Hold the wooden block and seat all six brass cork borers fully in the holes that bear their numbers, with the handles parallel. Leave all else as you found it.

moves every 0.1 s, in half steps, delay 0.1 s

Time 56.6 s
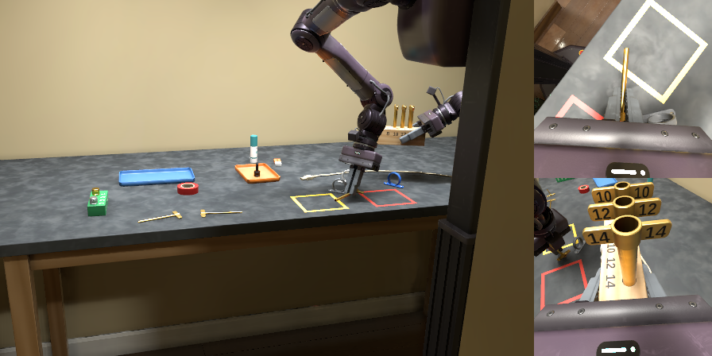C517 R606599678415553505507501600050e719520638 L562626624473591469426500567007e528514630

L505410490517520456500e384420450
L513410513520524447500e382422425
L518408536522526444500e396430410
L521408552522526444500e415444404
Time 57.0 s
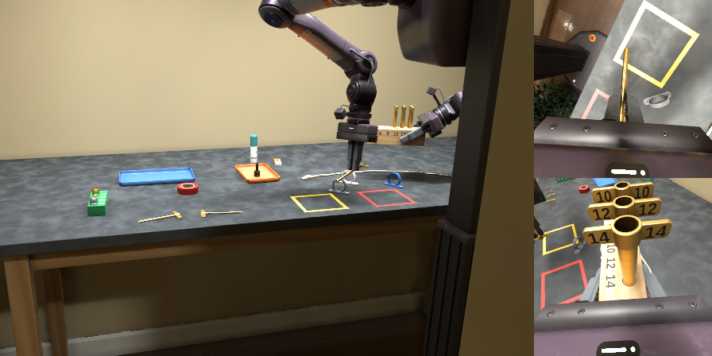C517 R606599677415553505507501600050e719520638 L563607623498599483438512578007e505497620

L524414566522524446500e438456413
L527418575522524446500
L529422581521524449500
L532430584519524449500
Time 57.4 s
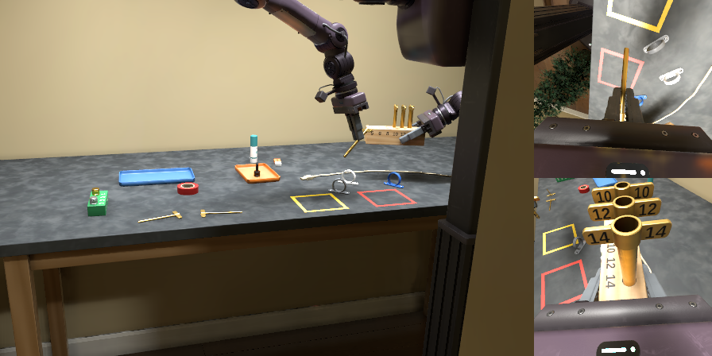C517 R606599677415553505507501600050e719520638 L568587637536593496461519590007e490487601

L536436589521524449500
L540442590521524449500
L547452590521524449500
L553462590523524448500
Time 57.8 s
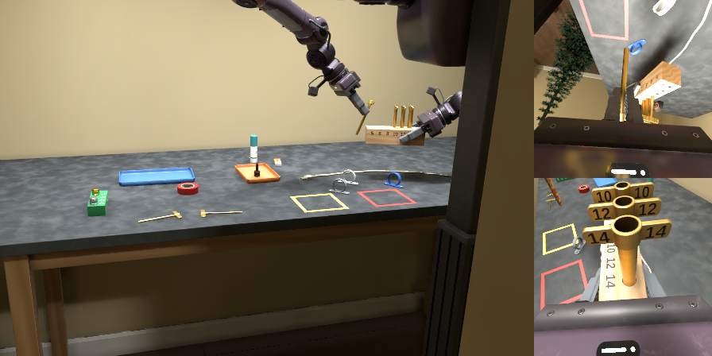C517 R606599677416553505507501600050e719520638 L576573657568573499486515598007e490488600

L556478580519520456500e546538569
L557492570514514466500e553538571
L550506549508508480500
L541514529502502493500
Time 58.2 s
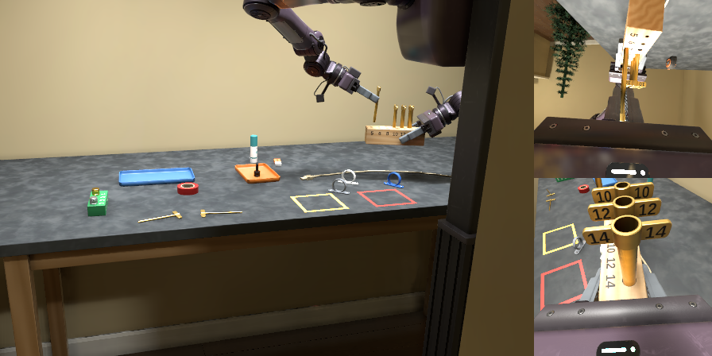C517 R606599678416553505507501600050e719520638 L588568676588547495505502600007e499495614

L535516510499500498500
L528514497
L517508494
hold
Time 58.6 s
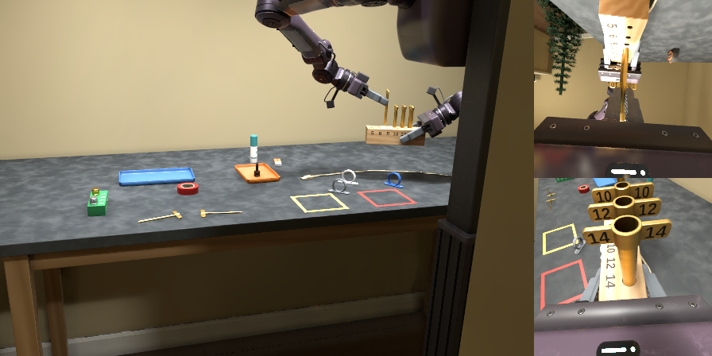C517 R606599677415553505507501600050e719520638 L596571680590543494507501600007e505500619

hold
hold
L499500496
L499502496502500499500
L499504496
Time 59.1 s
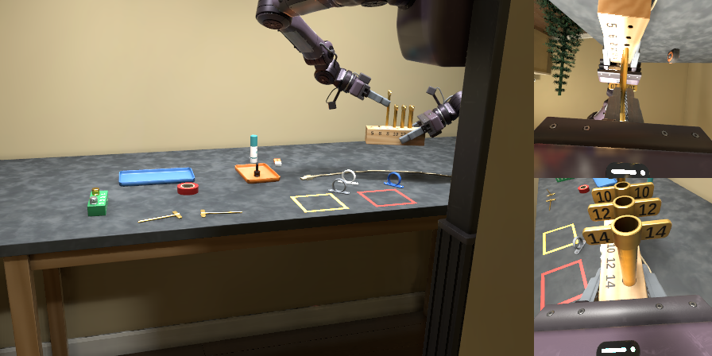C517 R606599677415553505507501600050e719520638 L596571680590544494506501600007e506500619

L499504496
L499502496
L499502498
hold
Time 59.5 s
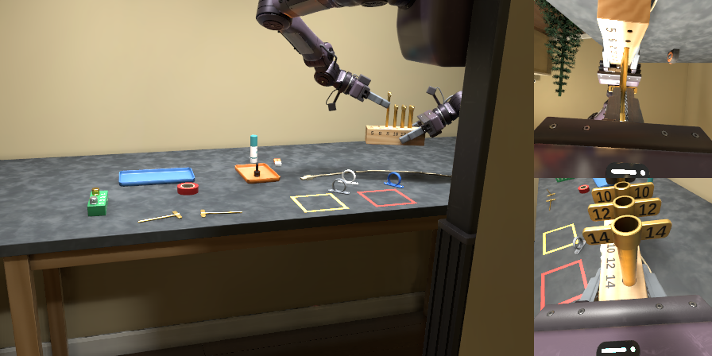C517 R606599677415553505507501600050e719520638 L596573680590543494506500600007e506501619

L499500498
L499500496
L498502494
L499502496
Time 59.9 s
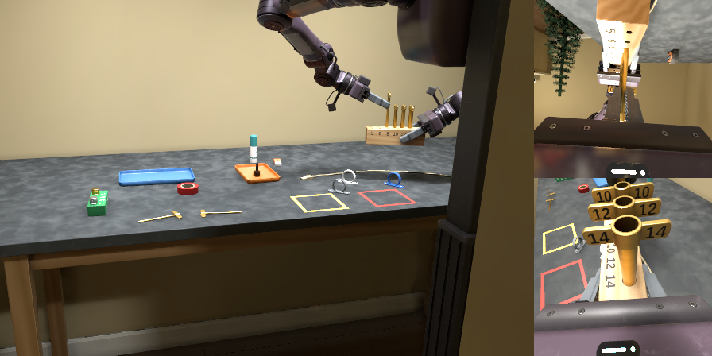C517 R606599677416553505507501600050e719520638 L596573680590543494506500600007e506501619

L499502496
hold
hold
hold
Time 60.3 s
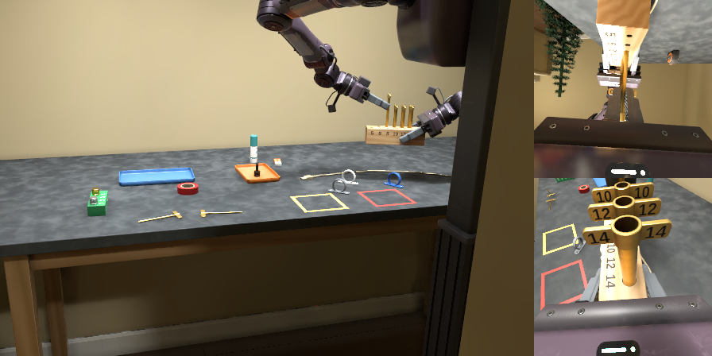C517 R606599677415553505507501600050e719520638 L596574680590543494506500600007e506501619

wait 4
L501508496
L501520496
L499526496
L499524496
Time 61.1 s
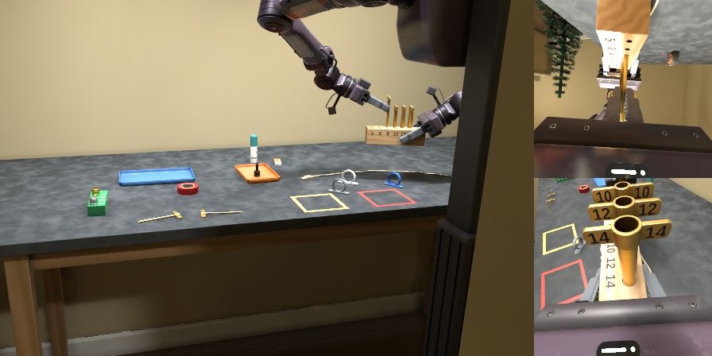C517 R606599677416553505507501600050e719520638 L596576680590543494506500600007e507503620

L499522496
L499518496
L499512496
L499510496500500500515
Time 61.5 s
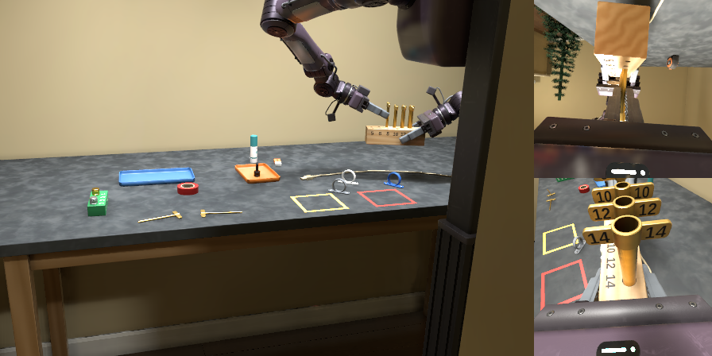C517 R606599677415553505507501600050e719520638 L596581680590543494506500600007e509505620

hold
hold
hold
hold
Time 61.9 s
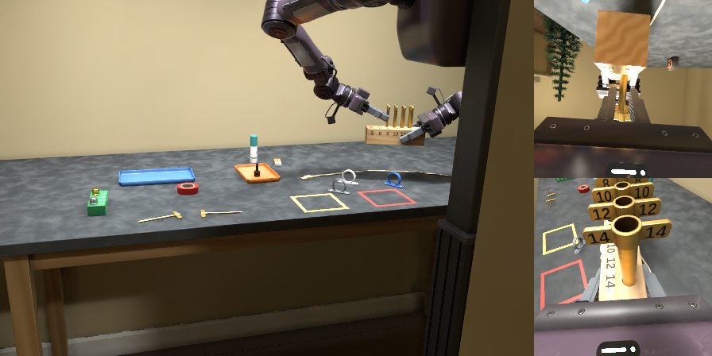C517 R606599677415553505507501600050e719520638 L596583680590543494506500600022e509506621

hold
L474492498
L451488499
L448486501
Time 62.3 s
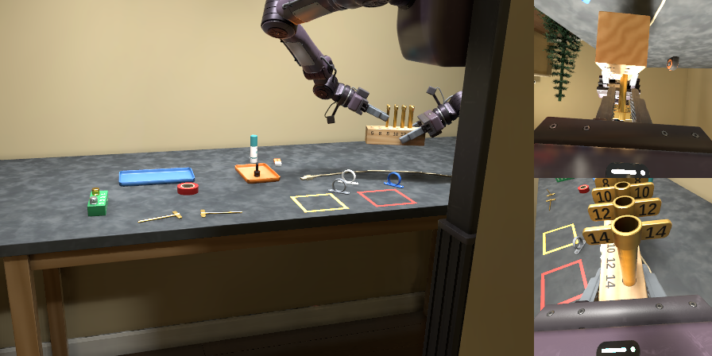C517 R606599677415553505507501600050e719520638 L594582680590543494506500600022e508505620

L458488499
L477494499
L493498498
hold
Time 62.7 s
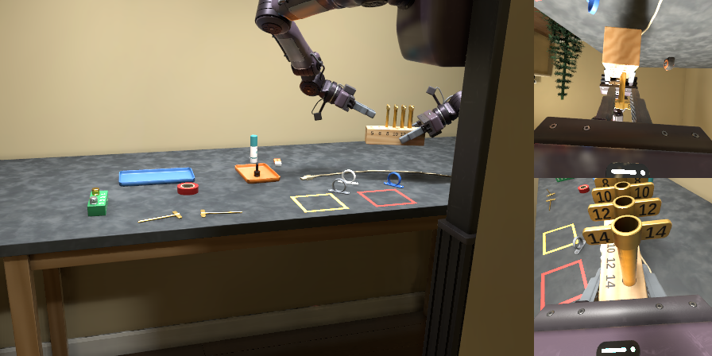C517 R606599677416553505507501600050e719520638 L585580681590543494506500600022e505503618

hold
hold
L499498496
B500502500
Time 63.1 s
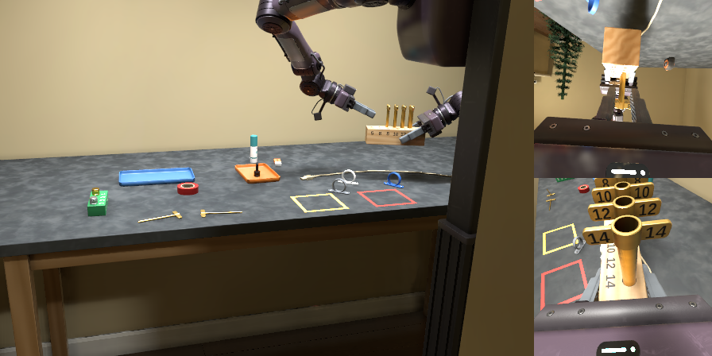C517 R606599677415553505507501600050e719520638 L586580681590543494506500600022e506503618

B499507500
B498514500
B497522500
B497530500
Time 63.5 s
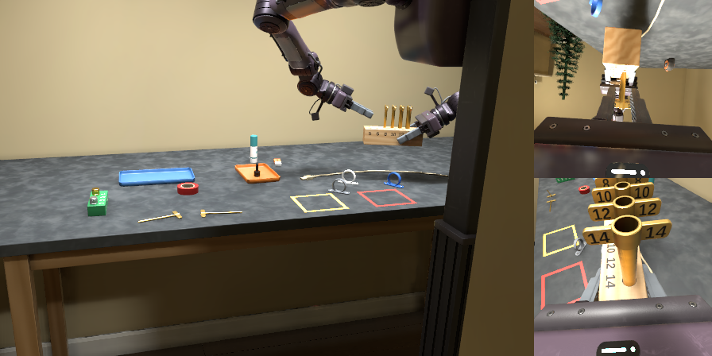C517 R603599676415553505507501600050e716520636 L582580679590543494506500600022e503503617

B496537500
B495543500
B494548500
B494552500
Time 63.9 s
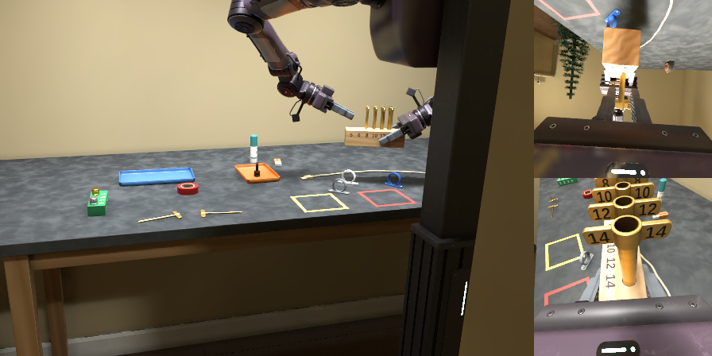C517 R586599669415553505507501600050e701520630 L565580672590543494506500600022e488503611

R501496497 B494557500
B493560500
B492563500
B492564500
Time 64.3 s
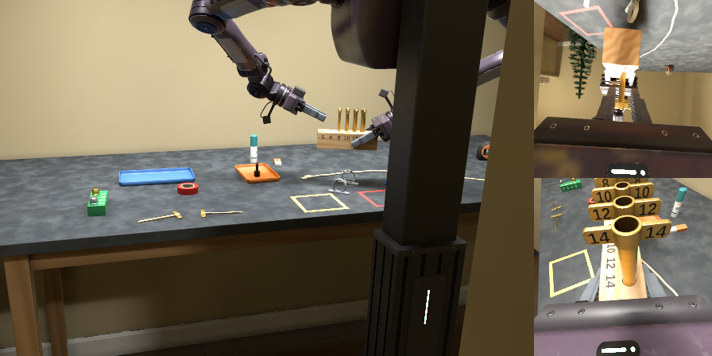C517 R563599659415553505507501600050e678520621 L542580662590543494506500600022e465503601

B493565500
B493565500
B493565500
B493563500
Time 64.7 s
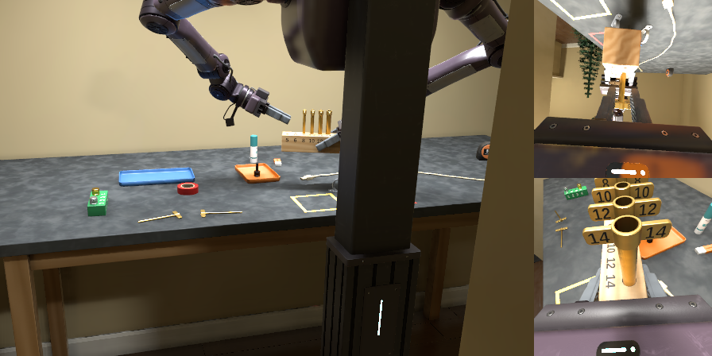C517 R535599648416553505507501600050e652520609 L515580651590543494506500600022e438503590

B493559500
B493555500
B494551500
B495546500
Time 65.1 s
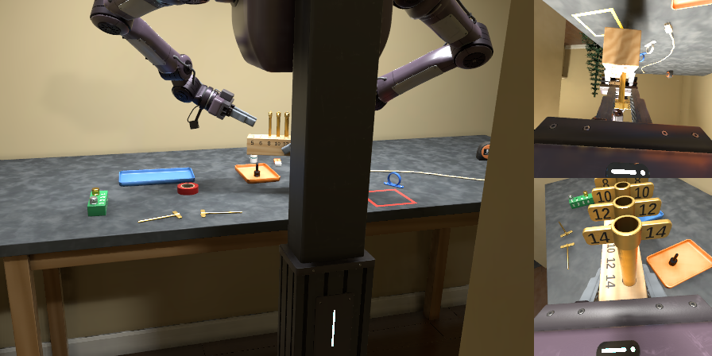C517 R511599637416553505507501600050e627520599 L490580641590543494506500600022e413503580

B495541500
B496534500
B497527500
B498520500
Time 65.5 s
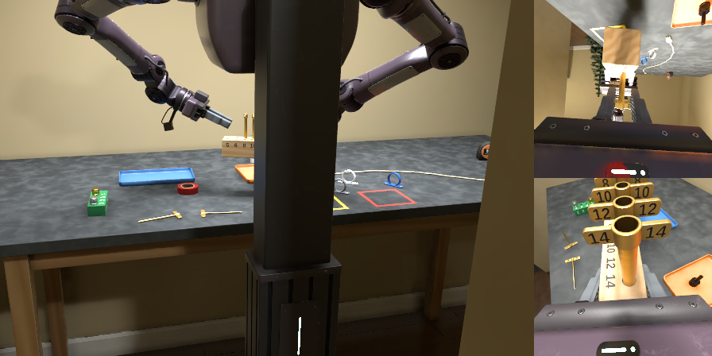C517 R495599631416553505507501600050e610520592 L474580634590543494506500600022e396503572

B498513500
hold
hold
hold
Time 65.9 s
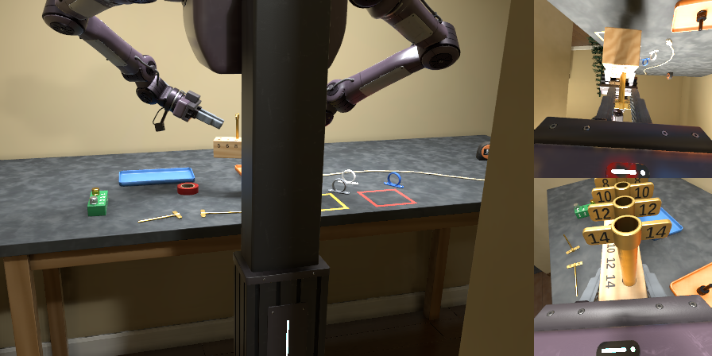C517 R491599629416553505507501600050e604520589 L470580632590543494506500600022e390503570

hold
hold
hold
L470498491499498509500
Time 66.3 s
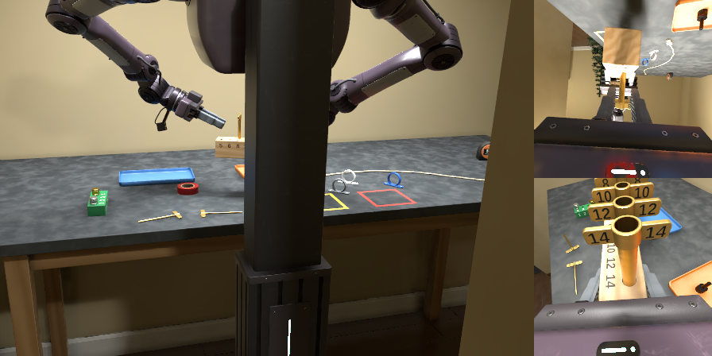C517 R492599629415553505507501600050e604520589 L471580633590543494506500600022e391503570

L446498484496494520500
L439506470492490534500
L441520456489486550500
L446528444487484557500
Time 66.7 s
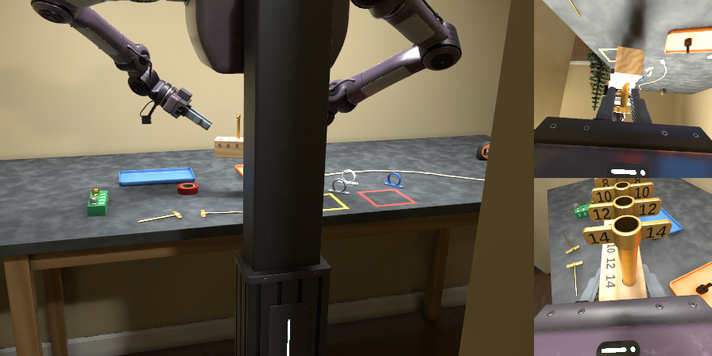C517 R491599629415553505507501600050e604520589 L460582628580560497500505600022e385497566

L451534434488484559500
L455542427488484559500e494466496
L457546421485484558500e506474511
L460550418485484558500e516488524
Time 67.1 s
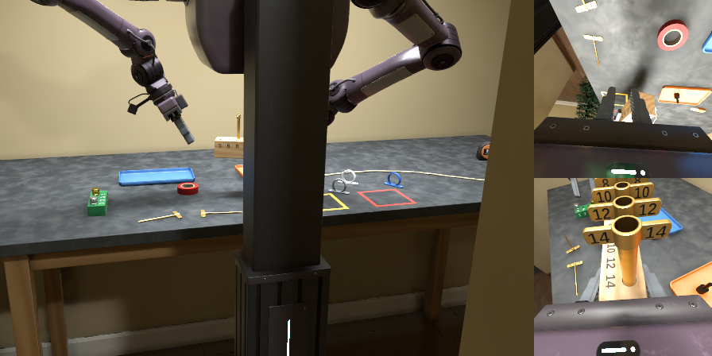C517 R491599629416553505507501600050e604520589 L449590614547588498483511598022e381487562

L465552419488484559500
L469554420488486559500
L470556423488484559500e558536561
L473558431488484559500e574560564
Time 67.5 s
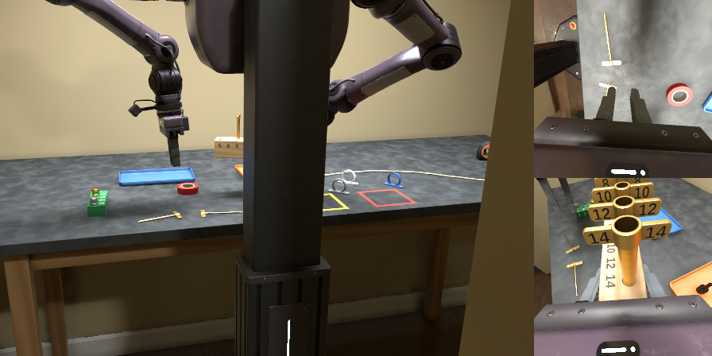C517 R491599629416553505507501600050e604520589 L441602596505600492466509594022e386487569

L480560439487484557500
L486562452489486548500
L491562465491490537500
L494556477494494521500
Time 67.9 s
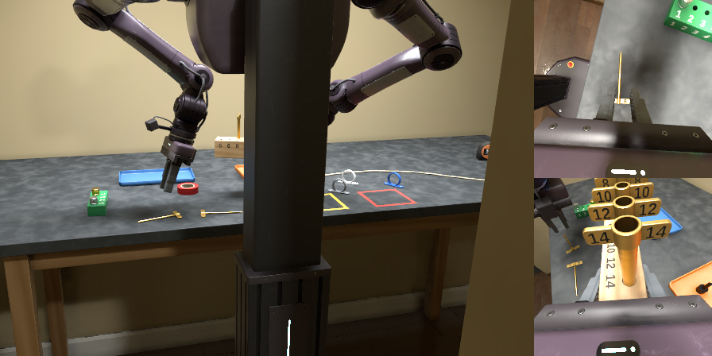C517 R491599629415553505507501600050e604520589 L436616585468593482454501589022e403501581

L499542490
L498522494
hold
L501500497
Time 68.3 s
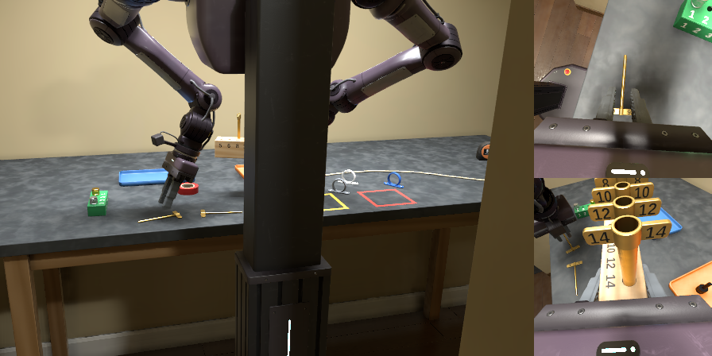C517 R491599629415553505507501600050e604520589 L436623583463591480452500588022e411509583

hold
hold
hold
L499500498
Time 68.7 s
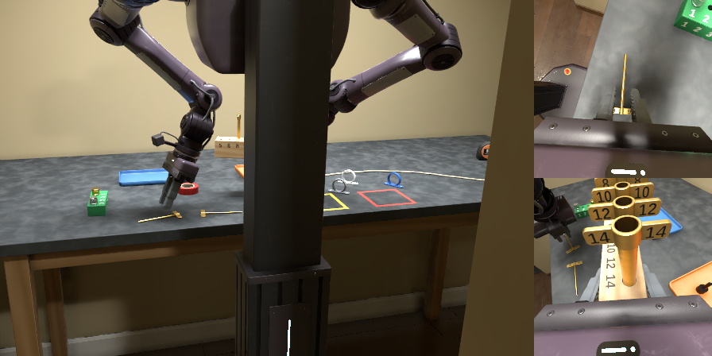C517 R491599629415553505507501600050e604520589 L436623583463591480452500588022e412509583

hold
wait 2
L499512498
L499524498503498501500
L497526497
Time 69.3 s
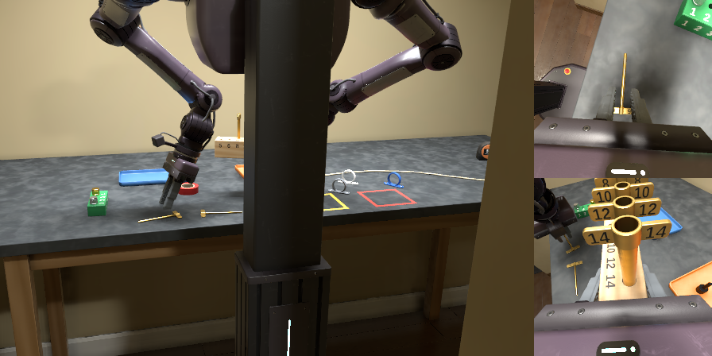C517 R491599629415553505507501600050e604520589 L436625583463591480452500588022e412510583

L497522497
L497520497
L497518497
hold
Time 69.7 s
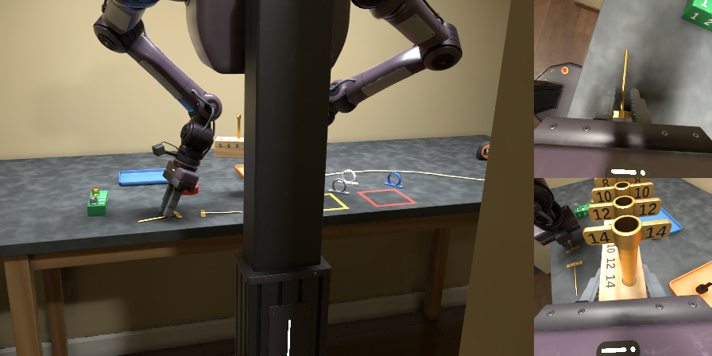C517 R491599629415553505507501600050e604520589 L436630583463591480451499587022e414513582

L499502496
L499500498500500500478
hold
hold
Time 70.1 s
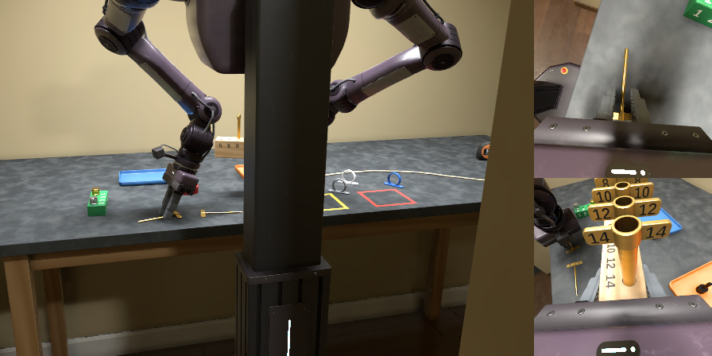C517 R491599629415553505507501600050e604520589 L436631583463591480452499588022e414514582

hold
hold
hold
hold
